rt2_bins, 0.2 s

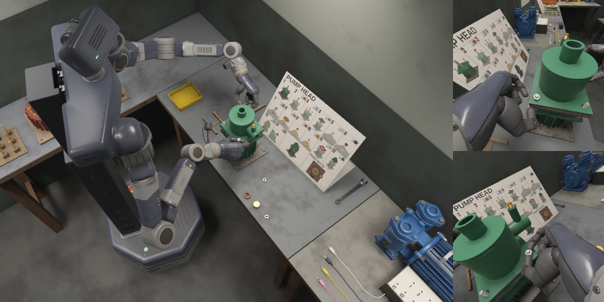R 458 -114 173, 51 63 -59, 78 -63 0, 2, tips 16 34 105, 18 59 109, 7 45 62, -10 43 56, -22 42 50. L 528 24 177, -40 -41 -82, -71 71 -1, 13, tips 18 -27 106, 18 -66 108, 6 -44 74, -10 -40 66, -21 -39 60. Base. Camera 186 -902 1466, 14 50 -86, 95 -31 -3

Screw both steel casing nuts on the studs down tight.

0 128 128 128 128 129 127 255 128 128 128 128 128 128 128 128 128 128 128 128 128 128 128 128 128 128 128 128 128 221 128 128 128 128 128 128 128 128 128 128 128 128 128 128 128 128 128 128
